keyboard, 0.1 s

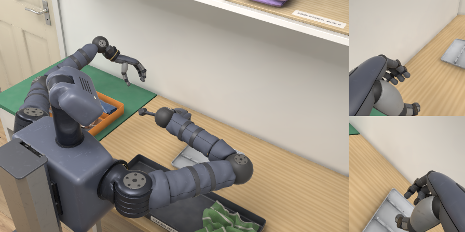R 61 997 1170, 15 97 20, 37 -24 90, 21, tips 15 21 124, 16 71 124, 6 44 73, -10 40 65, -21 39 59. L -129 971 1458, 28 88 -39, -91 12 -39, 52, tips 15 -13 125, 21 -80 125, 4 -81 125, -13 -81 122, -28 -83 109. Camera 1183, 3 62 78, 100 -5 0

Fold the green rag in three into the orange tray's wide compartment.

R> d9 f1 s14 k1 q3 l1 z6 little 0 0 1 L> d2 r2 s5 k2 l1
